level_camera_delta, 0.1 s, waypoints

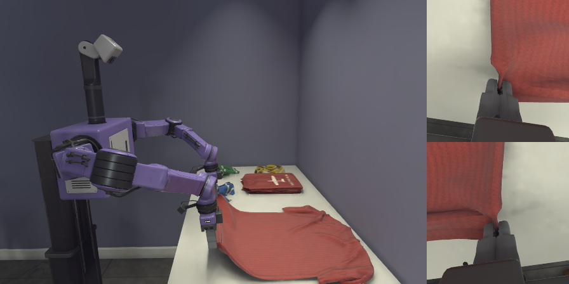R -21 532 852, 10 100 0, -2 0 -100, 4. L -11 533 1274, 10 100 0, -2 0 -100, 4. Base. Camera 1456, -1 21 98, 100 3 0

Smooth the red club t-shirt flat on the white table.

R437555501500500508498 L437554501501500513497 B500500500
